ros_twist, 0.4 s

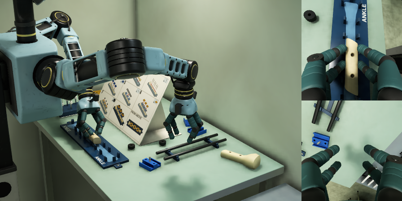R 422 -360 142, 0 0 -100, 52 -85 0, 44, tips 19 -30 131, 19 30 131, -19 30 131, -19 -30 131. L 261 -12 50, -12 -61 -79, -99 -1 15, 18, tips 19 17 131, 19 -17 131, -19 -18 131, -19 18 131. Base. Camera -363 -1437 795, 49 79 -37, 85 -53 0

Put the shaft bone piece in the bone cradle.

right_twist: {linear: {x: 0.000, y: 0.000, z: 0.000}, angular: {x: 0.00, y: 0.00, z: 0.00}}
right_gripper: {position: 0.044}
right_thumb: {thumb_x: 0.000, thumb_y: 0.000, thumb_z: 0.000}
right_index: {index_x: 0.000, index_y: 0.000, index_z: 0.000}
right_middle: {middle_x: 0.000, middle_y: 0.000, middle_z: 0.000}
right_ring: {ring_x: 0.000, ring_y: 0.000, ring_z: 0.000}
left_twist: {linear: {x: -0.002, y: 0.000, z: -0.016}, angular: {x: 0.00, y: 0.00, z: 0.00}}
left_gripper: {position: 0.018}
left_thumb: {thumb_x: 0.000, thumb_y: 0.000, thumb_z: 0.000}
left_index: {index_x: 0.000, index_y: 0.000, index_z: 0.000}
left_middle: {middle_x: 0.000, middle_y: 0.003, middle_z: -0.003}
left_ring: {ring_x: 0.000, ring_y: 0.000, ring_z: -0.002}
cmd_vel: {linear: {x: 0.000, y: 0.000}, angular: {z: 0.000}}
